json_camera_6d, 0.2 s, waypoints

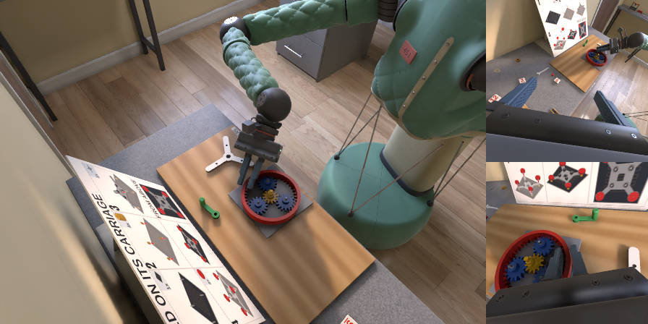R 7 52 850, -34 94 6, -90 -34 27, 17. L 380 210 470, -77 12 63, 33 -76 56, 110. Camera 757, -1 -59 -81
{"right": {"position": [0.007, 0.052, 0.850], "rotation": [-0.271, -0.035, -0.962, -0.901, -0.343, 0.266], "gripper": 0.017}, "left": {"position": [0.380, 0.210, 0.470], "rotation": [-0.548, -0.635, -0.545, 0.331, -0.762, 0.556], "gripper": 0.110}}

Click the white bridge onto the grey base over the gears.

{"right": {"position": [0.006, 0.043, 0.838], "rotation": [-0.274, -0.035, -0.961, -0.899, -0.346, 0.269], "gripper": 0.022}, "left": {"position": [0.380, 0.210, 0.470], "rotation": [-0.548, -0.636, -0.544, 0.331, -0.762, 0.557], "gripper": 0.110}}
